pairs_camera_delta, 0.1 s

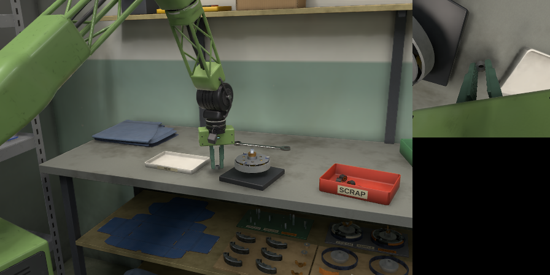R 36 102 1357, 4 96 29, -99 7 -8, 17. Base. Camera 511, -4 -95 -30

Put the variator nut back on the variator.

position x=+7 y=-28 z=-14 rotation rx=-0.1 ry=-2.9 rz=-0.9 grip=-17 | base forward=+0 left=+0 turn_left=+0.0
